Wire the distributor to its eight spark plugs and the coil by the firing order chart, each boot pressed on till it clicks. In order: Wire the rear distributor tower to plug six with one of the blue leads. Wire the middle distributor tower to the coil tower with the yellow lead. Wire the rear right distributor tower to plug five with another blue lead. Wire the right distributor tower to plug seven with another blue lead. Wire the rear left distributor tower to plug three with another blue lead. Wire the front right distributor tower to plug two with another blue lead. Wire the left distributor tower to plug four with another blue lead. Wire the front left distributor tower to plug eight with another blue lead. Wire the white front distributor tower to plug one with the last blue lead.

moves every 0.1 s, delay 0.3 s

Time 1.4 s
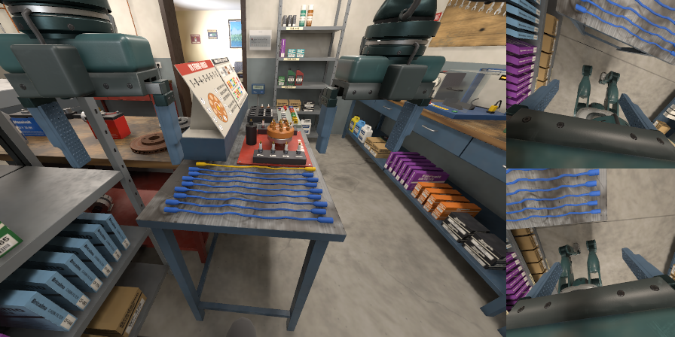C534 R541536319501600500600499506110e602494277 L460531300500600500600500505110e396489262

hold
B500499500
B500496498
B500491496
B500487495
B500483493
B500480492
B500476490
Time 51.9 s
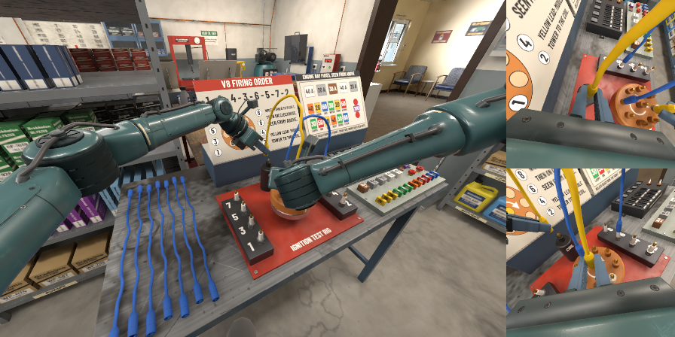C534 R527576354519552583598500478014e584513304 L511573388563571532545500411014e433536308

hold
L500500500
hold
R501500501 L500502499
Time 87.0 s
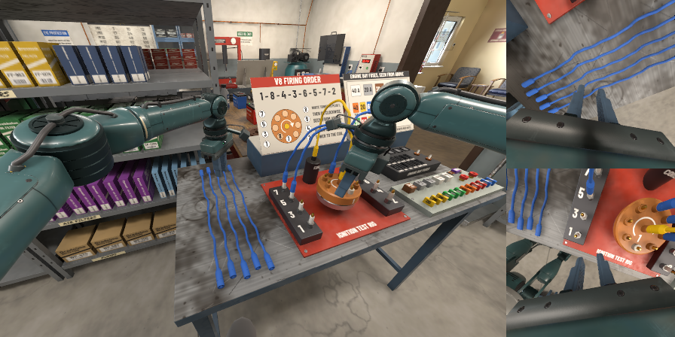C534 R548574334493600506563500578023e614530289 L469586374496600502459500409023e435529307

R463508483491507492500e461491528 L476508521507514510500
R462510483490507492500 L476509523508514510500
R462511482490508492500 L478509524508513509500
R461512481489508492500 L480508525509514509500
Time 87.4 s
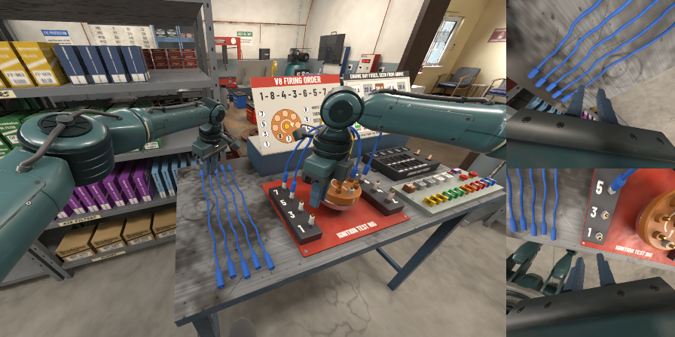C534 R532577327506600494571500570023e599525301 L458590383481597514440500420023e435530308

R461512480489508492500 L482506525510514509500
R459513479490509493500 L483505524510513508500
R457514478490510494500e453508513 L484504525510513507500
R456515477491510495500e455508509 L485502525510514507500
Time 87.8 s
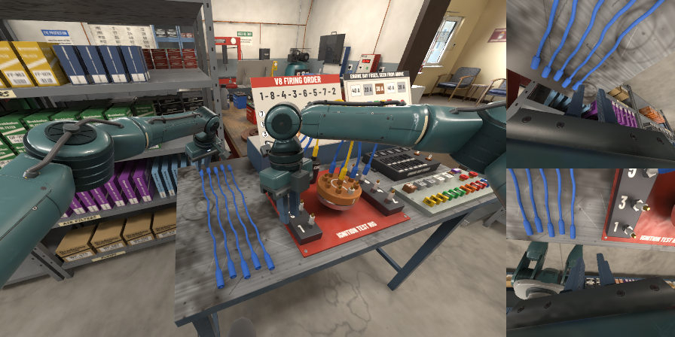C534 R517582320516596479579500562023e584526309 L450593392473592530426500432023e434533308

R455516477492511496500e458511506 L488501525511514507500
R455518477492511497500 L490502523511513506500
R460521479494510498500 L492505520510512504500
R466526482496509498500 L495511517509510503500
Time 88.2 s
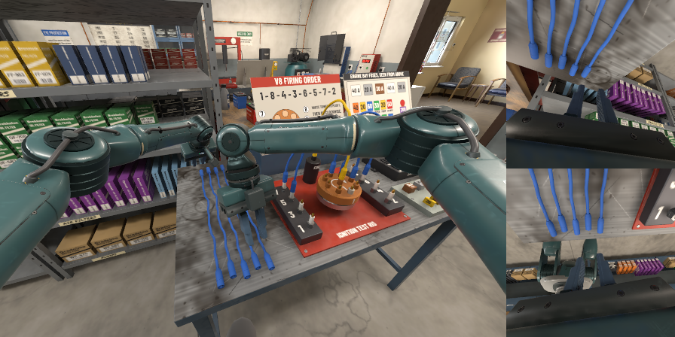C534 R498588309521591463587500549023e563529314 L443594403471582549414500449023e431535308

R475527487497507499500 L497516512507507503500e500510501
R486525494 L498519507
R494519498499501501500 L500515503502502500500
hold
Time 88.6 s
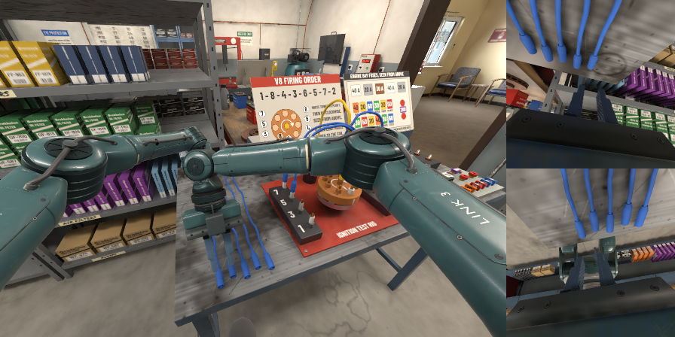C534 R481600299518586452594499535023e545539315 L440599412476572565406500465023e428540308

L499501500500500500500
hold
hold
R500500500
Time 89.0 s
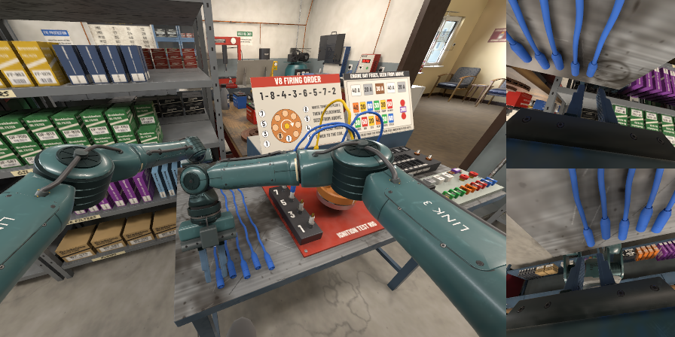C534 R479604299517585451594500534023e543542315 L439603413477571567406500467023e429542308

hold
L501500500
hold
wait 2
R500512506 L501512501
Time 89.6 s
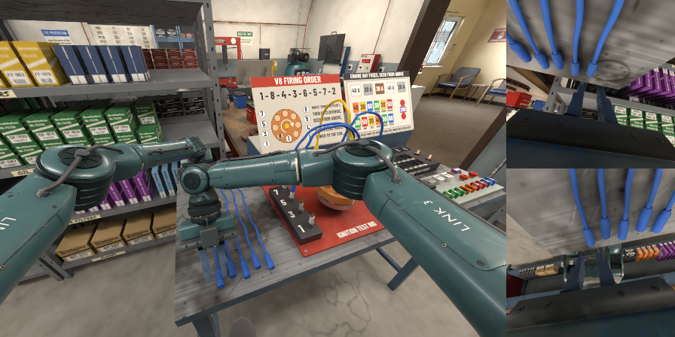C534 R479604299517586451594500534023e543542315 L440603413477571567406500467023e429543308

R500522511501499500500 L503523502500501500500
R500523509e494509499 L503525501
R500518503 L500518500
R499512499 L500511500
R500508500 L500508500
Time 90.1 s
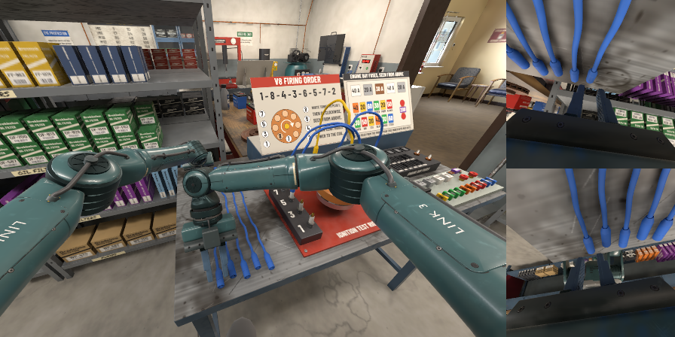C534 R479611302518586452594500535023e542546315 L440610413477571567406500467023e432548308

R500504501
hold
hold
R500502501500500500477 L500503500500500500477
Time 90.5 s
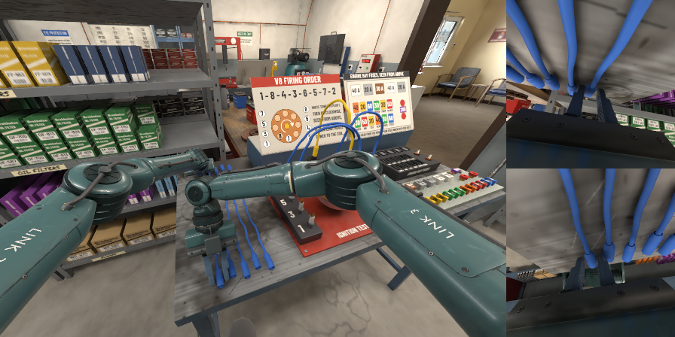C534 R479615302518586452594500535023e541548315 L440614413477571567405500467023e433551308

hold
R499502500
hold
hold
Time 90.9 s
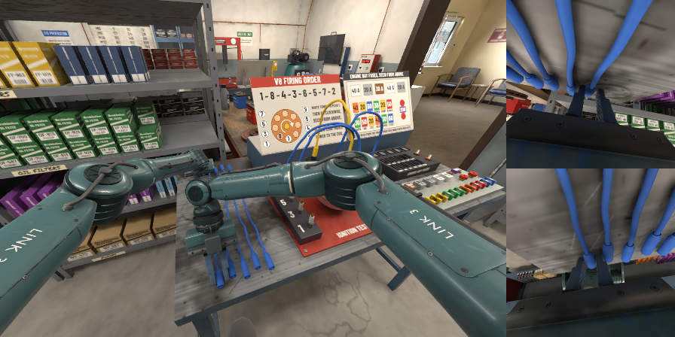C534 R479615302518586452594500535015e541548315 L440614413476570567406500467015e432551308

hold
R498491499 L500492500
R499479499 L500481499499500499500
R505468500503500501500 L499474493497495499500
R511463499506500502500e520470502 L500477485494491498500
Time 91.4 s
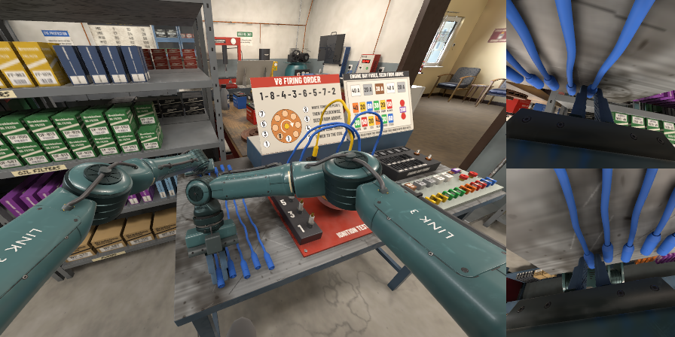C534 R479615302518586452594500535014e541547315 L440614413477570567406500467014e432550308

R516466500508500503500 L500485480492488497500
R517471501509500503500 L500493478491485495500
R518476501509500503500 L501498478491484495500
R519477501509499503500 L501500477490485494500
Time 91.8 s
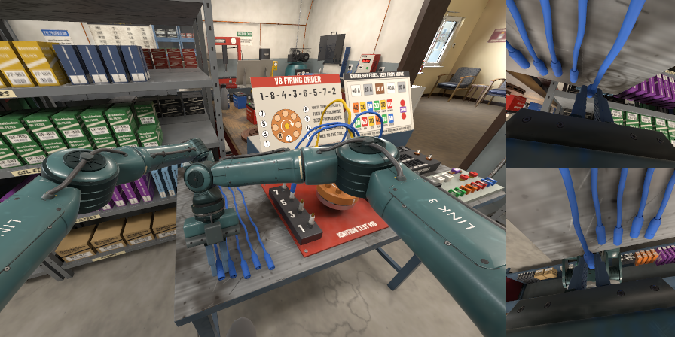C534 R482601302516589458594500535014e549536315 L440604409473575560409500459014e429541308

R520479501510499503500 L503500478491485494500
R521480500511500503500 L503500479492485493500
R523481501511500504500 L506499479492485493500
R524481501511500504500e533481489 L506498479492485492500e503495500
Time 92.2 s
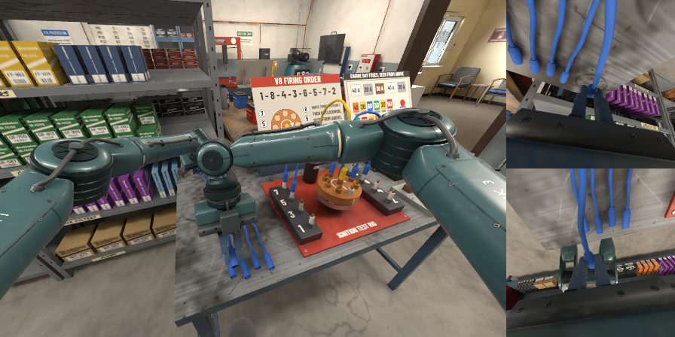C534 R491590303511595471593500535014e561526314 L441603399468585542421500438014e430540308

R525483501511500504500e533483487 L510497480493485492500
R526483502512500504500e535486485 L511496480493485491500
R528485503512500504500e536490483 L514496481494485490500
R528486503512500504500e536492481 L515494482494485490500
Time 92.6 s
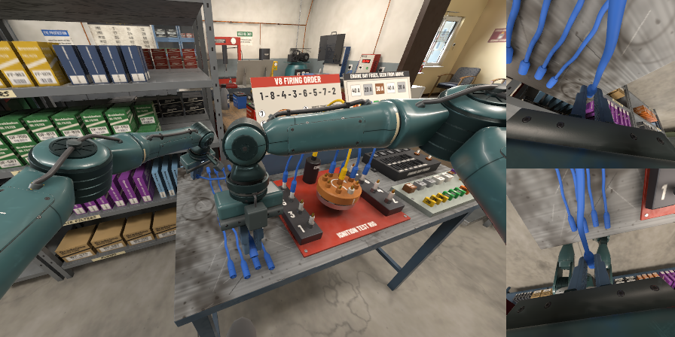C534 R501582303504599488594500535014e576519309 L443603389470592524438500422014e431538308

R528488504511501504500e535495479 L518492483494486490500
R528490505511501503500 L521491484495486490500
R528492507510502503500 L523489485496485490500
R526494508509502503500 L525487486497485489500
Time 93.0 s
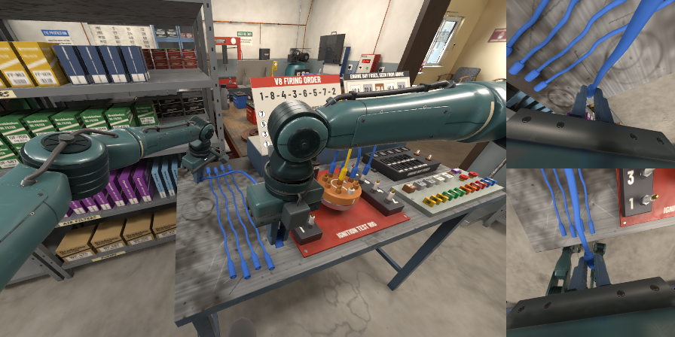C534 R512576304498600505594500535014e589516303 L449601382479597511455500411014e430537308

R525497509508502502500 L527487487497485489500
R523499511506503501500 L528487488498486489500
R521501513505503501500 L529485488499486489500e493492498
R518502513504503501500 L529484488499485489500e492491497
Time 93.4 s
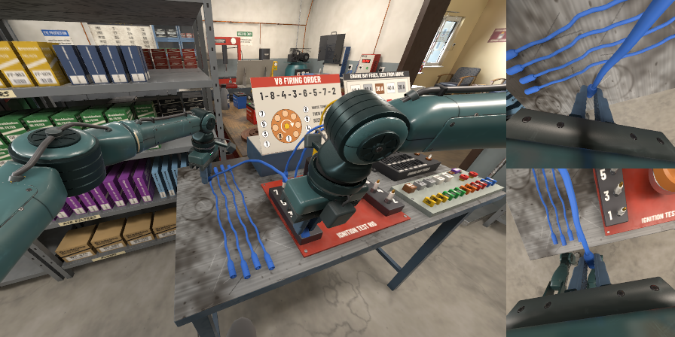C534 R525572308492597522594500533014e607518292 L461595375495600501479500402014e428534307

R517503514503503501500 L530484489499485488500e491493496
R516504516502503501500 L530485489500486488500e491494497
R515505517502503500500 L530485489501486489500e490493496
R514504517503504500500 L531485489502485489500
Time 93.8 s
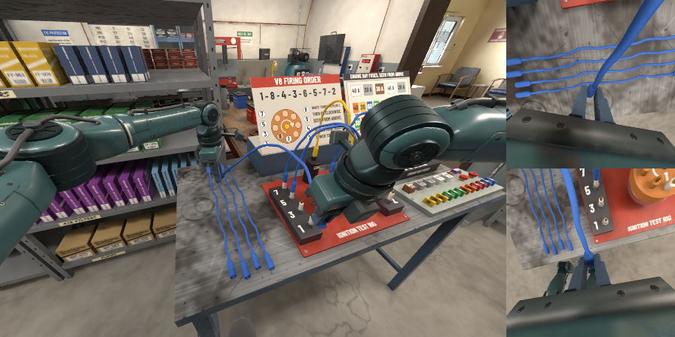C534 R534572314491595529596500528014e614522285 L474588369512599501502500400014e425531306

R513504519503504501500 L532486488502485489500
R513505520504503501500 L532486487503485489500
R512504521505503501500 L532487487504486489500
R512502523507503501500 L533489487504486489500e496490496
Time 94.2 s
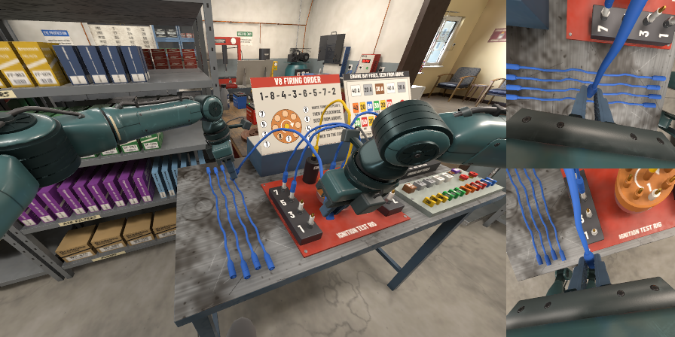C534 R541574322492594533597500523014e618526282 L488582364528596508525500403014e421528305

R513502524509503501500 L533491486504485489500e500487497
R514501526511503502500 L534493485505485490500
R514498527514502502500 L534496484506486491500
R514496528516501502500 L533498483506487491500
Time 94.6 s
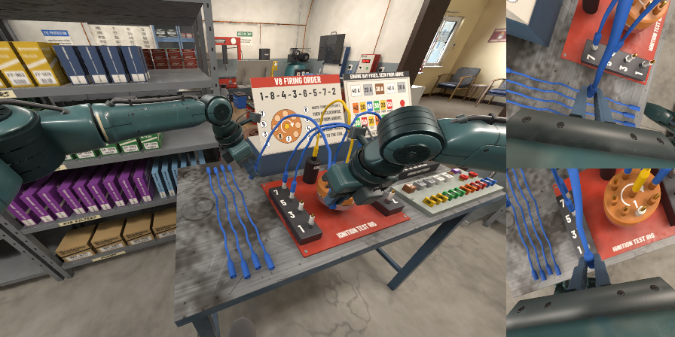C534 R546576332492591541598500519014e621529279 L502576359540589521546500411014e419524303

R514495528518501502500 L531501482506488492500
R513495528519501503500 L528505484505490493500e519486499
R511496529519500503500e506508489 L527508487505491494500e522492501
R510498533518500503500 L526511491505491494500e524500504
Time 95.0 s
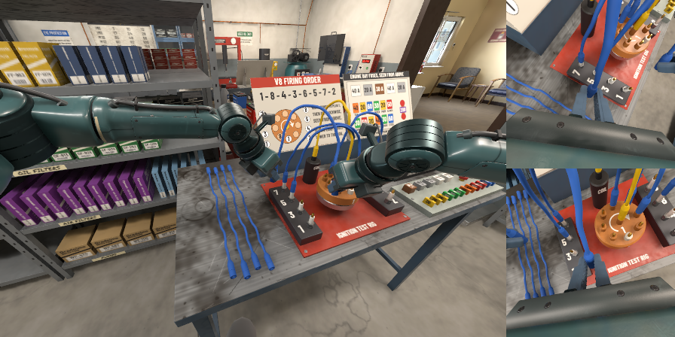C534 R552575344490579560599500516014e625534274 L517575351545581538564501423014e424518302

R507503537515500502500 L524516497504493495500e525507506
R504509538512500502500 L522518502503495497500
R501511532508500501500 L517517505
R498510523 L510512506501499499500
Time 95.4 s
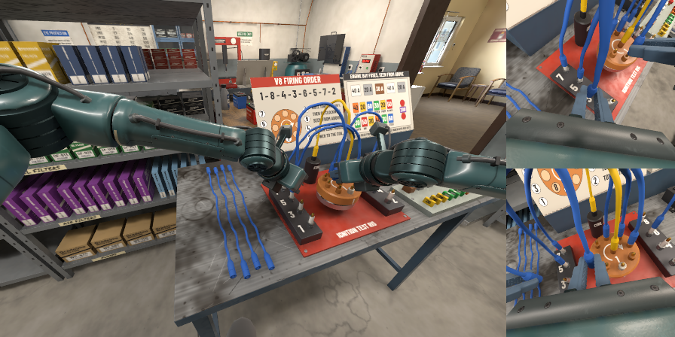C534 R556574356487562578599500516014e626537271 L528578347546574549573500432014e432516303

R498506512501500500500 L504506504
R499502503 L501502501
hold
R500500500 L500500500
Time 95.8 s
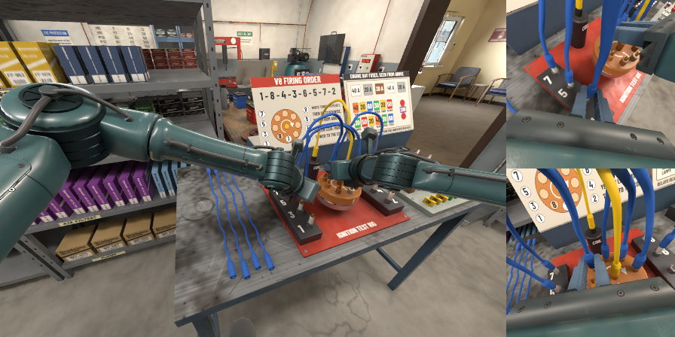C534 R557579371486552585599500516014e623540278 L536586348546571554576500435014e440522306

hold
R501503501 L499503500
R502505502 L498507500499500501500
R501506502 L499508500
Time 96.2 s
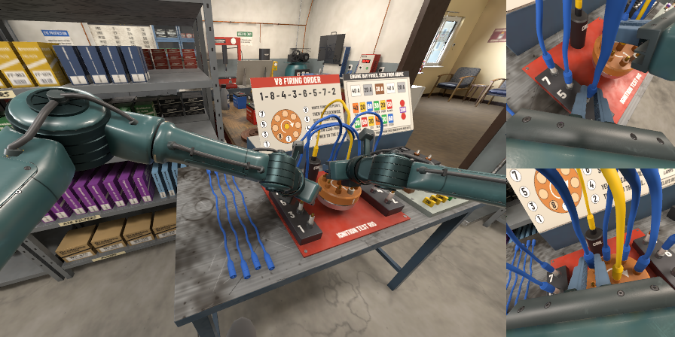C534 R557579371486551585599500516014e623540278 L536586349546570554576500435014e440522306

R500506501 L500507500
R500508500 L500508499
R500511500 L499510500
R500513501 L500513501
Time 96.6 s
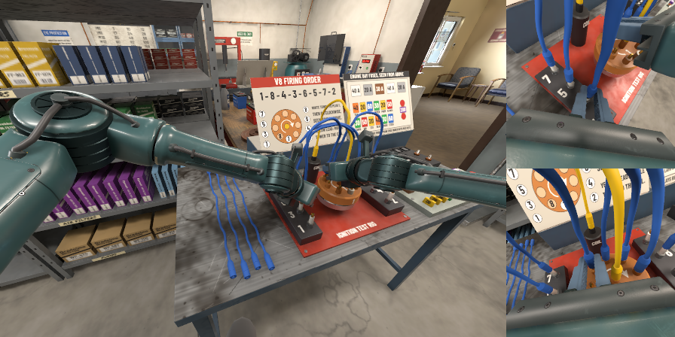C534 R557581372486551585599500516014e623541278 L535589349546571553576500435014e441524306

R500515500 L500515501
R500514501 L500514501
L500511501
R500505501 L500504501e503497499
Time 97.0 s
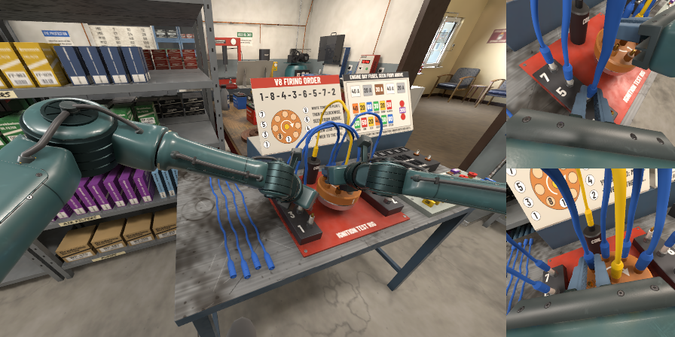C534 R557583372486549586599499516014e623542279 L535591349546570554576500435014e441526308

R500500501 L500500501e501493498
R500499500 L500499501
R500498500
hold
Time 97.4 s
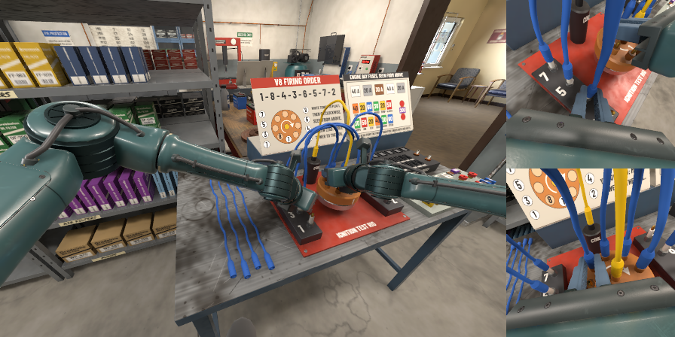C534 R557584372486551585599500516014e623542278 L535591349546571554576500435014e441525307

hold
R500498500500500500510 L500498501501500500510
R500498500500500500509 L500498501501500500509
hold
hold
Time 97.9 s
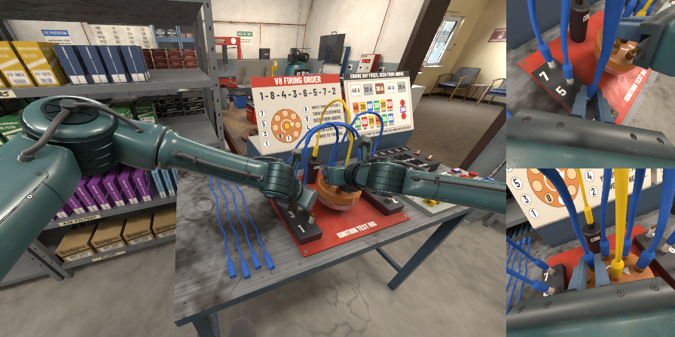C534 R557584371486552584599500516014e623541278 L535591348546571553576500435014e441525307

hold
hold
R501498494 L497497496
R502491484 L492489491
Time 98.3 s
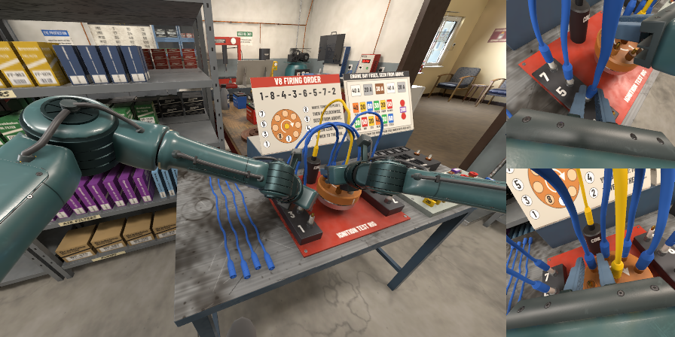C534 R557583372486552584599500516023e623541278 L535591349546571554576500435023e441524307

R504483473 L487480485
R506477463 L484474480
R503477460498499500500 L481474480498501501500
R498482461493499499500e507492479 L479478484496502502500e478477488
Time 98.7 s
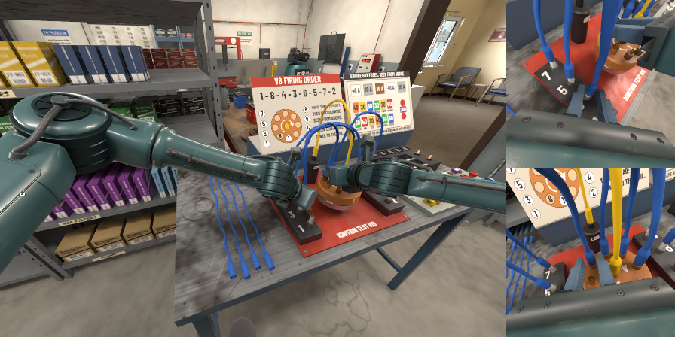C534 R558581367486552584599500516023e626541273 L533587346546571554576500435023e437521305

R491490468488499498500 L480487492495505505500
R486498477484498497500 L483498501494507507500
R482504484481498497500 L485505509492508508500
R481506488481498497500 L486510512492509508500
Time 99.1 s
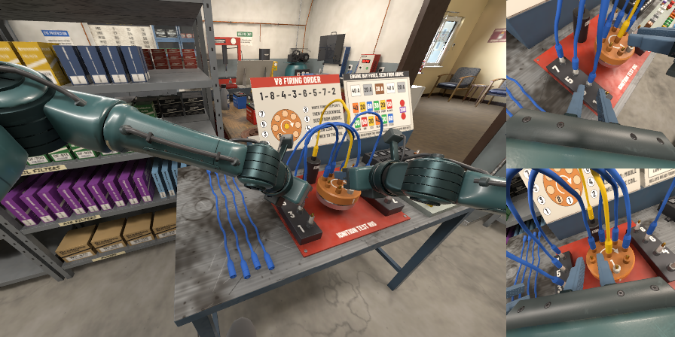C534 R559572352486556582599500517023e629539264 L525578339545573551575500434023e429514302

R480506489482498496500 L486511514493510508500
R478506489482498496500 L485511515493511510500
R477505489483497497500 L483511515493512511500
R478503489485497497500 L482511515493513510500
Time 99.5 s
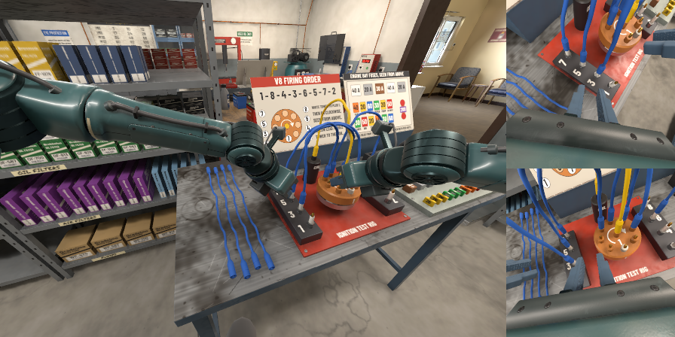C534 R551573342487578562598500520023e624532275 L517579342541584536565500424023e425515302

R479501488487497497500 L480509516494514510500
R479500488489498498500 L478507516495514511500
R480499488491498498500e483488516 L477505515496515511500
R481498488492497498500 L476504515496515511500
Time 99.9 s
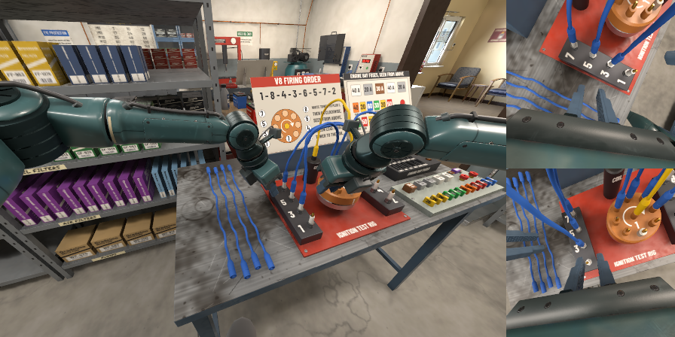C534 R541575337490591540597500524023e615527286 L510584349533593518549500413023e426522304

R482498488493497498500 L475504516497514511500
R482498488494498499500 L474504516498515511500
R482498488495498499500 L474503516498515511500e513502502
R482499488496498499500 L473503516499515511500e513499501
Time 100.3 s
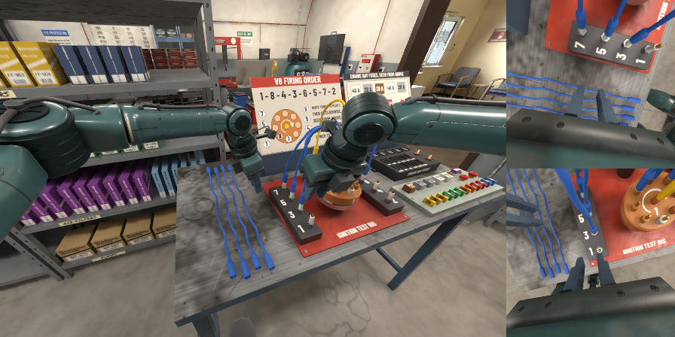C534 R533574332493596527596500527023e608522293 L499586356520598505528499404023e430526306

R482499487495498499500 L473503516500515511500
R482500487494498498500 L472504517500515511500
R482502488494498498500 L473505518501515511500
R482504488493498498500 L472506518502515511500
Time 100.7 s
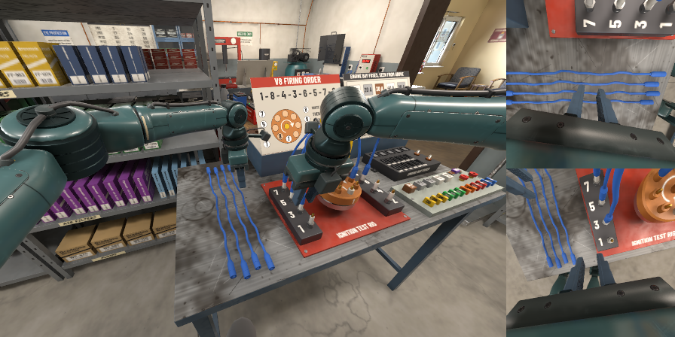C534 R525574326494598520595500530023e601520298 L487588363504600500505500400023e435527307

R483505487492498498500 L473506518502515511500
R482507487491499497500 L474507519503515511500
R482509488490499497500e476499512 L475508520503515511500
R482510487489499497500 L474508520504515510500
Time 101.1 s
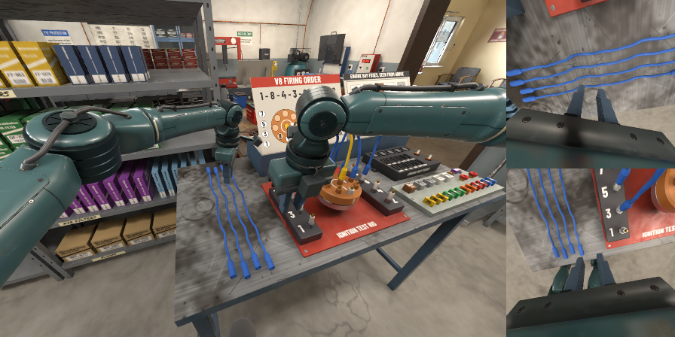C534 R517575320497600509594500533023e592519303 L475590370488599502482500402023e439530308

R482511487490499496500 L476506520505515510500
R481512487490498496500 L476506520505515510500
R481512487489499497500 L478506521505515509500
R482512488489499497500 L479505520506515509500
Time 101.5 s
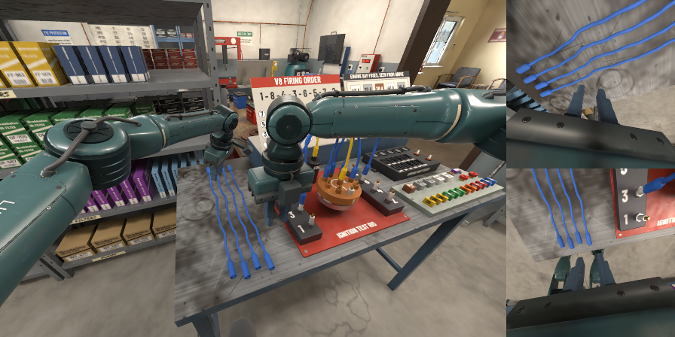C534 R509579314502600494594500534023e581520308 L463594379474596511460500408023e440533308

R482512487490499496500 L480502520507515508500e490496499
R482512487490499496500 L481501520507515508500
R482512487491499497500 L482500519507515507500
R483512487491500497500 L484500519507516507500
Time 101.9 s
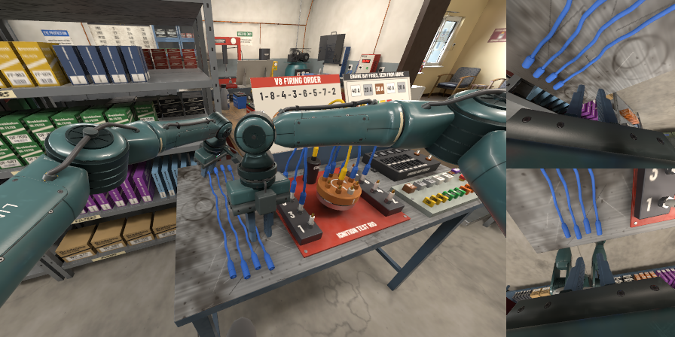C534 R501584309508598479593500536023e572523312 L455596387466591524442499419023e438534308

R483512486492500497500 L484498519508516506500
R482513486492499497500 L485499518508516505500
R482516487492499497500 L486501518508515505500e480504496
R483520488493499498500e477514501 L487505518508514505500e483508497
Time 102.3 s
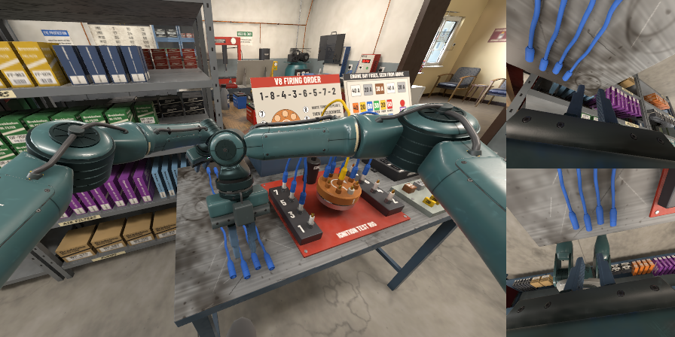C534 R494589303514593466593500537023e561529315 L447596396463583542424499435023e433533308

R487525490495500498500 L490512514507512503500
R491528494497500499500 L494519508504508502500
R495523497 L497518505502505501500
R499511499499500500500 L498509502
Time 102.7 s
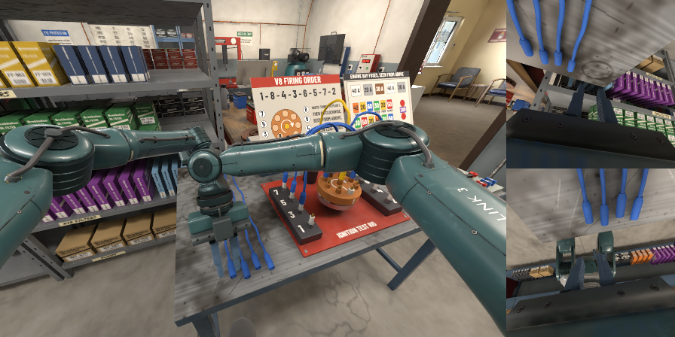C534 R485598296519587454592500538023e549537315 L440597405470573561410500456023e424535306

L499502500501500500500
hold
hold
B501498499
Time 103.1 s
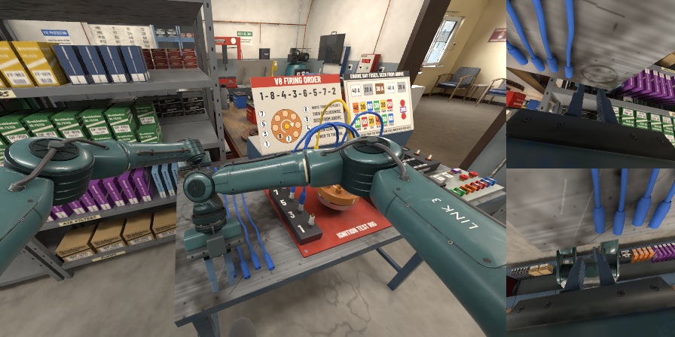C534 R483605295520585452592500538023e547541315 L438603406473571565408500462023e423538306

B505492497
B510484495
B515477493
B518472491
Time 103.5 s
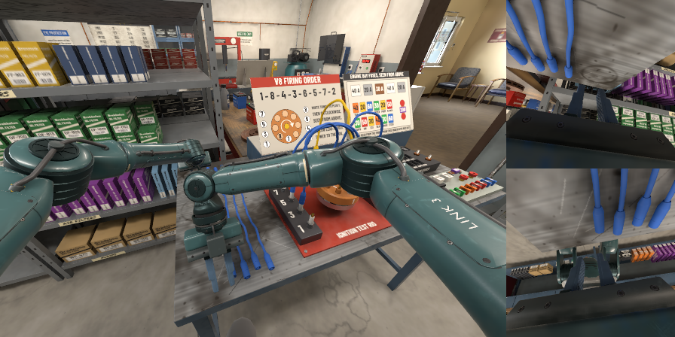C534 R484605295520586452592500538023e547541316 L438603406473571565408500462023e423538307

B519470490
B518471490
B515474491
B511481494
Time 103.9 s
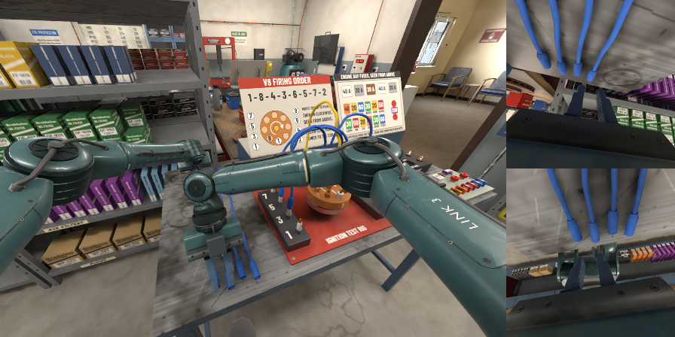C534 R483605295520586452592500538023e549541316 L438603406473571565408500462023e425538308

B507488496
hold
hold
hold
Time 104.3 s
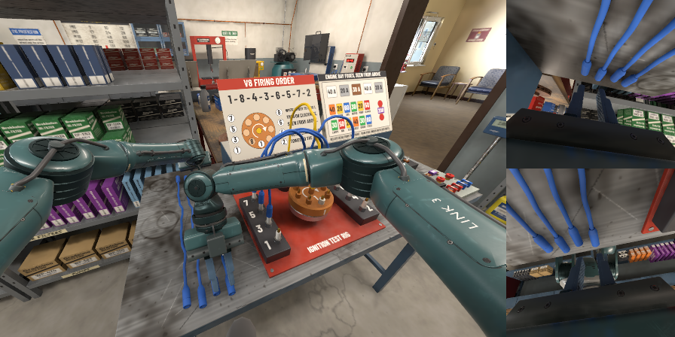C534 R483605295520586452592500538023e547541316 L438603406473571565408500462023e423538307

hold
hold
hold
hold
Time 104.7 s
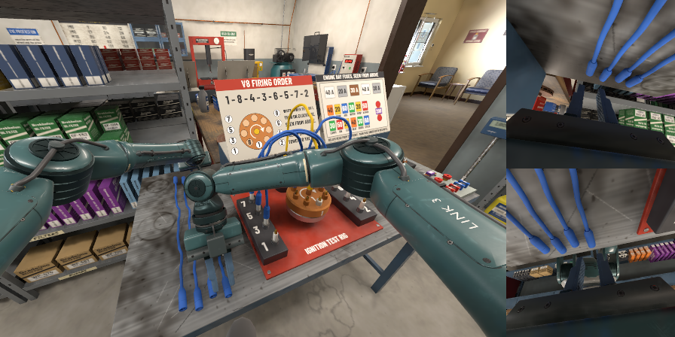C534 R484605295520586452592500538023e547541316 L438603406473571565408500462023e423539307

R502511505500499500500 L504512501500501500500e501513501
R503521510 L507523502e505521502
R502522507 L505524501500501500500
R501517502 L503518500
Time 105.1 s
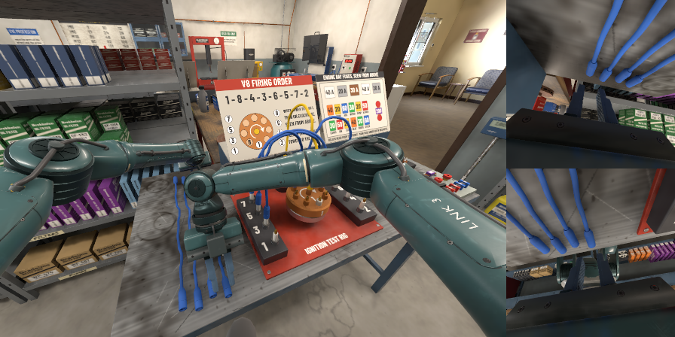C534 R484607296520586452592500539023e546542316 L439605407473571565407500462023e423541307

R500512500 L501511500
R500508500 L500508500
R500504500 L499504500
R500502500501500500500
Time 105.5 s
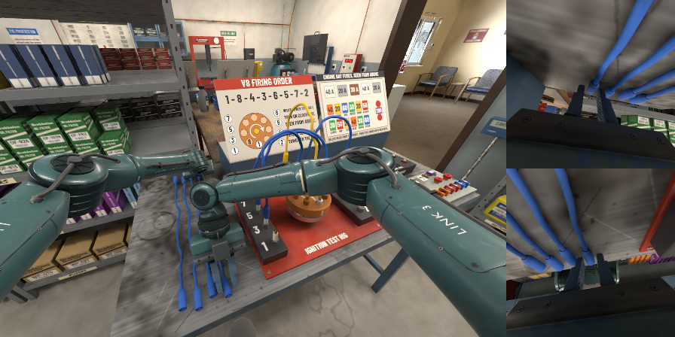C534 R484614298520585452592500539023e546547315 L440613407474571566407500463023e425546307

hold
R500502500500500500477 L500502500500500500477
hold
hold
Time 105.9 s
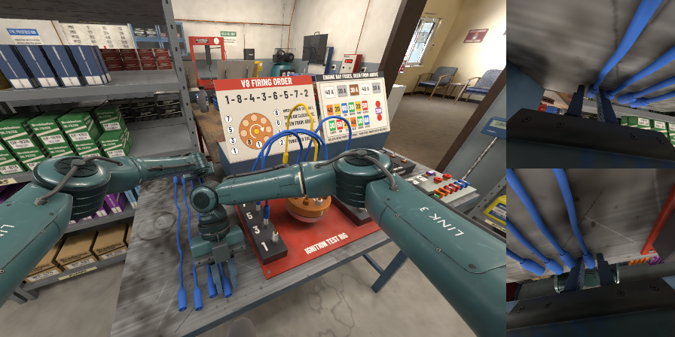C534 R484615298520586453592500539023e546547316 L440614407474571566407500463023e425547307

hold
hold
hold
R499491500 L500491501
